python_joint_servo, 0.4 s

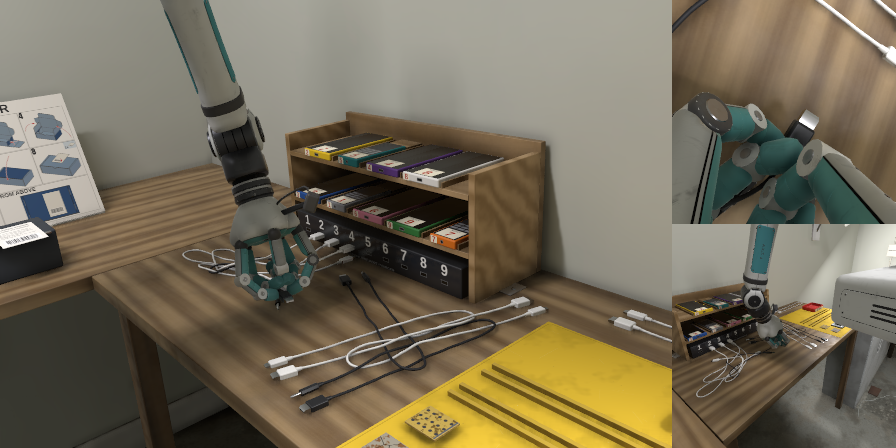R joints -18 57 107 131 -35 87, 509 32 30, 1 -45 -89, -91 37 -19, 13, tips 0 -13 132, -21 7 91, 10 14 131, 13 0 116, 11 -10 115. Torso joints 808. Base. Camera 159 -779 459, 45 82 -34, 86 -50 -7
arm.servo_j([-0.314, 0.997, 1.859, 2.290, -0.613, 1.526])
arm.gripper.move(0.013)
arm.move_thumb(0.000, -0.013, 0.132)
arm.move_index(-0.021, 0.007, 0.091)
arm.move_middle(0.010, 0.014, 0.131)
arm.move_ring(0.013, 0.000, 0.116)
arm.move_little(0.011, -0.010, 0.115)
torso.move(0.808)
base.move(0.000, 0.000, 0.000)

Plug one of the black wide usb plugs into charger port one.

arm.servo_j([-0.347, 0.952, 1.930, 2.187, -0.572, 1.513])
arm.gripper.move(0.000)
arm.move_thumb(0.000, -0.010, 0.128)
arm.move_index(-0.020, 0.007, 0.093)
arm.move_middle(0.006, 0.008, 0.127)
arm.move_ring(0.013, -0.006, 0.111)
arm.move_little(0.013, -0.005, 0.110)
